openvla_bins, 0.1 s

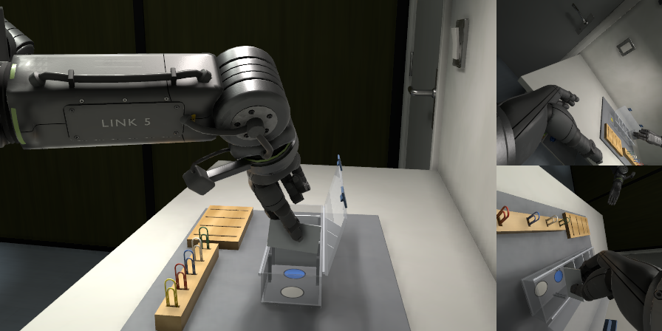R 53 77 591, 48 85 24, -19 -17 97, 0, tips 13 34 104, 19 50 105, 6 44 105, -8 36 48, -18 34 44. L -161 -103 1101, 27 32 -91, -87 -32 -37, 81, tips 13 10 103, 18 -89 104, 3 -89 105, -11 -90 102, -24 -88 86. Base. Camera 302, -1 -97 -25

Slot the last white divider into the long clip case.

129 130 128 128 128 128 0 128 128 128 128 128 128 128 128 128 128 128 128 128 128 128 128 128 128 128 128 128 255 128 128 128 128 128 128 128 128 128 128 128 128 128 128 128 128 128 128
